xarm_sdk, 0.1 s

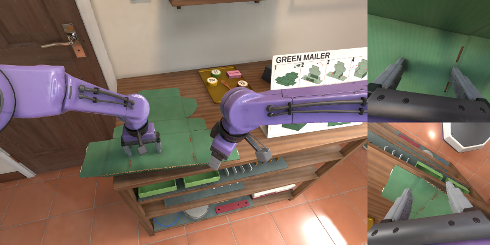R 391 -156 101, 10 4 -99, -71 70 -4, 70. L 495 83 15, 1 0 -100, 0 100 0, 94. Base. Head -7 48. Camera 123 -11 559, 67 -9 -74, -13 -99 0
right.set_servo_cartesian([390.9, -156.4, 101.0, -177.6, 5.5, -134.3])
right.set_gripper_position(630)
left.set_servo_cartesian([494.7, 83.3, 14.8, 180.0, 0.3, -179.8])
left.set_gripper_position(849)
base.move(0.0, 0.0, 0.0)
head.move(-7.5, 48.0)

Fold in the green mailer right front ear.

right.set_servo_cartesian([382.1, -176.5, 89.9, -177.9, 6.5, -145.4])
left.set_servo_cartesian([495.6, 83.2, -0.1, 180.2, 0.1, -179.8])
left.set_gripper_position(850)
base.move(0.1, 0.0, 0.0)
